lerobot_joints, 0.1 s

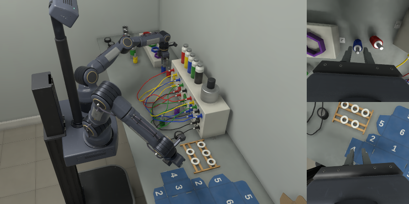R joints 54 13 7 105 18 42 -91, 391 -458 160, 41 22 -88, 47 -88 0, 23. L joints 30 70 31 23 -47 84 -18, 634 482 76, 0 0 -100, -1 -100 0, 35. Torso joints 585. Base. Camera 19 -1293 1301, 22 73 -65, 96 -29 0
{"right_j1.pos": 53.5, "right_j2.pos": 13.1, "right_j3.pos": 6.9, "right_j4.pos": 105.2, "right_j5.pos": 18.4, "right_j6.pos": 42.2, "right_j7.pos": -91.2, "right_grip.pos": 21, "left_j1.pos": 30.0, "left_j2.pos": 69.5, "left_j3.pos": 30.8, "left_j4.pos": 23.3, "left_j5.pos": -47.5, "left_j6.pos": 83.8, "left_j7.pos": -18.1, "left_grip.pos": 32, "t1.pos": 584.7, "forward.pos": 0.0, "left.pos": 0.0, "turn_left.pos": 0.0}

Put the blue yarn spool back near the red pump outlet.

{"right_j1.pos": 53.5, "right_j2.pos": 13.1, "right_j3.pos": 6.9, "right_j4.pos": 105.2, "right_j5.pos": 18.4, "right_j6.pos": 42.2, "right_j7.pos": -91.2, "right_grip.pos": 21, "left_j1.pos": 29.9, "left_j2.pos": 69.5, "left_j3.pos": 30.7, "left_j4.pos": 23.2, "left_j5.pos": -47.5, "left_j6.pos": 83.9, "left_j7.pos": -18.1, "left_grip.pos": 0, "t1.pos": 584.7, "forward.pos": -0.1, "left.pos": 0.0, "turn_left.pos": 0.0}
